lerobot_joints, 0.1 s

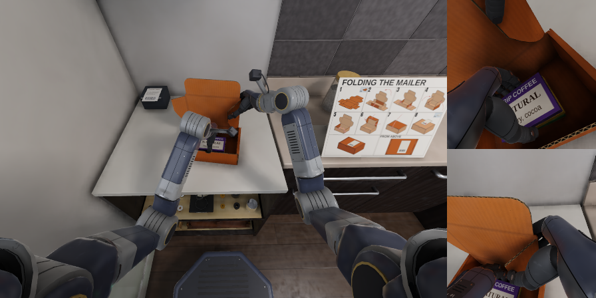R joints 13 45 -24 90 36 -76 48, 609 -42 166, 9 71 -70, 99 -14 -1, 40, tips 14 14 124, 21 69 125, 4 69 125, -13 70 121, -27 73 109. L joints -12 35 -12 89 -3 -87 15, 558 37 36, 1 0 -100, -99 15 -1, 70, tips 15 -5 124, 21 -89 125, 4 -90 125, -13 -90 121, -27 -87 109. Torso joints 468. Base. Camera 108 -2 554, 63 -1 -78, -2 -100 0
{"right_j1.pos": 13.0, "right_j2.pos": 45.2, "right_j3.pos": -24.4, "right_j4.pos": 90.2, "right_j5.pos": 36.0, "right_j6.pos": -76.2, "right_j7.pos": 47.8, "right_grip.pos": 42, "right_thumb_x.pos": 14.0, "right_thumb_y.pos": 13.8, "right_thumb_z.pos": 124.4, "right_index_x.pos": 20.9, "right_index_y.pos": 69.4, "right_index_z.pos": 125.3, "right_middle_x.pos": 3.9, "right_middle_y.pos": 69.2, "right_middle_z.pos": 125.3, "right_ring_x.pos": -12.8, "right_ring_y.pos": 70.0, "right_ring_z.pos": 121.4, "right_little_x.pos": -27.3, "right_little_y.pos": 73.5, "right_little_z.pos": 109.4, "left_j1.pos": -12.3, "left_j2.pos": 34.8, "left_j3.pos": -12.3, "left_j4.pos": 89.5, "left_j5.pos": -3.0, "left_j6.pos": -87.3, "left_j7.pos": 15.4, "left_grip.pos": 73, "left_thumb_x.pos": 14.9, "left_thumb_y.pos": -4.5, "left_thumb_z.pos": 124.2, "left_index_x.pos": 20.5, "left_index_y.pos": -89.4, "left_index_z.pos": 124.9, "left_middle_x.pos": 3.5, "left_middle_y.pos": -89.8, "left_middle_z.pos": 124.8, "left_ring_x.pos": -12.7, "left_ring_y.pos": -89.5, "left_ring_z.pos": 121.1, "left_little_x.pos": -27.1, "left_little_y.pos": -87.2, "left_little_z.pos": 109.4, "t1.pos": 468.1, "forward.pos": 0.0, "left.pos": 0.0, "turn_left.pos": 0.0}

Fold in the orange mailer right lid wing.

{"right_j1.pos": 12.7, "right_j2.pos": 45.6, "right_j3.pos": -24.3, "right_j4.pos": 89.2, "right_j5.pos": 36.0, "right_j6.pos": -75.7, "right_j7.pos": 47.7, "right_grip.pos": 37, "right_thumb_x.pos": 16.0, "right_thumb_y.pos": 14.1, "right_thumb_z.pos": 124.5, "right_index_x.pos": 20.9, "right_index_y.pos": 64.5, "right_index_z.pos": 125.3, "right_middle_x.pos": 3.9, "right_middle_y.pos": 64.2, "right_middle_z.pos": 125.3, "right_ring_x.pos": -12.8, "right_ring_y.pos": 65.0, "right_ring_z.pos": 121.4, "right_little_x.pos": -27.3, "right_little_y.pos": 69.5, "right_little_z.pos": 109.4, "left_j1.pos": -12.3, "left_j2.pos": 34.3, "left_j3.pos": -12.3, "left_j4.pos": 89.0, "left_j5.pos": -3.0, "left_j6.pos": -86.9, "left_j7.pos": 15.5, "left_grip.pos": 57, "left_thumb_x.pos": 15.9, "left_thumb_y.pos": -19.0, "left_thumb_z.pos": 124.2, "left_index_x.pos": 21.1, "left_index_y.pos": -83.2, "left_index_z.pos": 125.3, "left_middle_x.pos": 4.0, "left_middle_y.pos": -86.1, "left_middle_z.pos": 124.8, "left_ring_x.pos": -12.6, "left_ring_y.pos": -86.7, "left_ring_z.pos": 121.1, "left_little_x.pos": -27.1, "left_little_y.pos": -87.6, "left_little_z.pos": 109.6, "t1.pos": 467.8, "forward.pos": -0.1, "left.pos": 0.0, "turn_left.pos": 0.0}
